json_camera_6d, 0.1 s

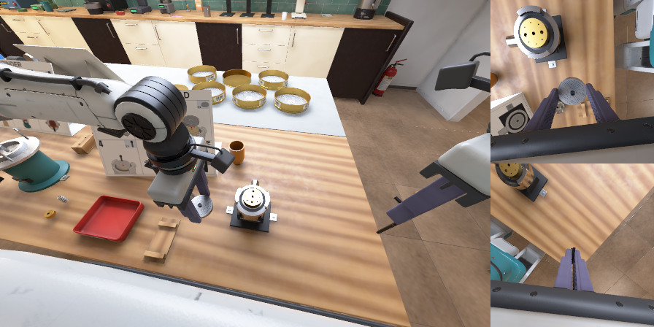R 266 86 279, 0 64 77, 94 -26 22, 4. L -110 100 398, 0 64 77, -16 76 -63, 58. Base. Head 10 50. Camera 512, 0 -64 -77
{"right": {"position": [0.266, 0.086, 0.279], "rotation": [-0.345, -0.723, 0.598, 0.938, -0.265, 0.222], "gripper": 0.004}, "left": {"position": [-0.110, 0.100, 0.398], "rotation": [0.987, 0.123, -0.106, -0.162, 0.760, -0.629], "gripper": 0.058}, "base": [0.000, 0.000, 0.000], "head": [0.174, 0.874]}

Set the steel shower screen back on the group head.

{"right": {"position": [0.266, 0.085, 0.279], "rotation": [-0.345, -0.723, 0.598, 0.938, -0.264, 0.222], "gripper": 0.000}, "left": {"position": [-0.071, 0.080, 0.390], "rotation": [0.987, 0.124, -0.104, -0.162, 0.757, -0.633], "gripper": 0.048}, "base": [0.000, 0.000, 0.000], "head": [0.173, 0.872]}
